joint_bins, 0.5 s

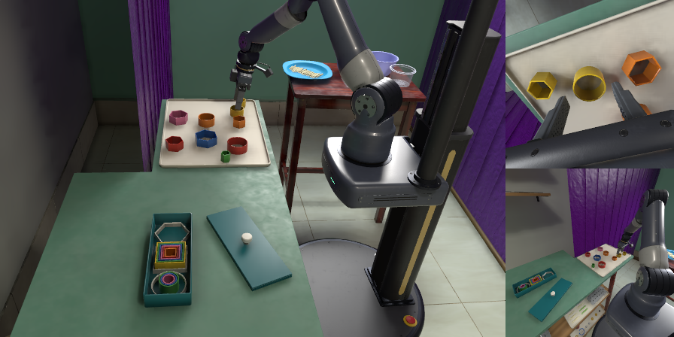R joints 51 47 82 10 45 -56, 407 -377 59, 17 -1 -99, 3 100 0, 64. Torso joints 486. Base. Camera 581 1075 754, -14 -82 -56, -99 13 6

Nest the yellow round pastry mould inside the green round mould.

127 132 128 129 124 128 148 128 128 128 128
